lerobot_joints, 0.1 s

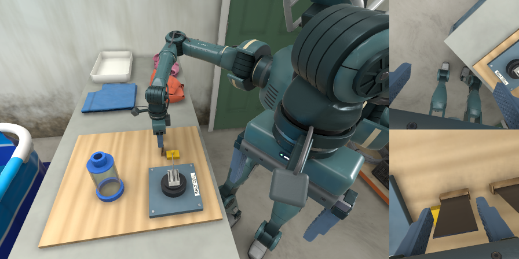R joints 107 77 -123 116 -94 74 -107, 373 -362 893, 0 0 -100, -56 -83 0, 58. L joints 133 15 -122 59 -46 98 -145, 529 137 1220, 0 0 -100, 0 -100 0, 110. Torso joints 397. Base. Camera 728 167 1484, -55 -52 -65, -71 70 4
{"right_j1.pos": 107.3, "right_j2.pos": 76.5, "right_j3.pos": -123.2, "right_j4.pos": 116.2, "right_j5.pos": -93.8, "right_j6.pos": 73.7, "right_j7.pos": -107.1, "right_grip.pos": 53, "left_j1.pos": 133.3, "left_j2.pos": 15.0, "left_j3.pos": -122.3, "left_j4.pos": 58.7, "left_j5.pos": -45.8, "left_j6.pos": 98.0, "left_j7.pos": -145.2, "left_grip.pos": 100, "t1.pos": 396.9, "forward.pos": 0.0, "left.pos": 0.0, "turn_left.pos": 0.0}

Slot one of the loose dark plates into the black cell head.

{"right_j1.pos": 107.3, "right_j2.pos": 76.4, "right_j3.pos": -123.2, "right_j4.pos": 116.2, "right_j5.pos": -93.8, "right_j6.pos": 73.7, "right_j7.pos": -106.9, "right_grip.pos": 16, "left_j1.pos": 133.3, "left_j2.pos": 15.0, "left_j3.pos": -122.3, "left_j4.pos": 58.7, "left_j5.pos": -45.8, "left_j6.pos": 98.0, "left_j7.pos": -145.2, "left_grip.pos": 100, "t1.pos": 396.9, "forward.pos": 0.0, "left.pos": -0.1, "turn_left.pos": 0.0}
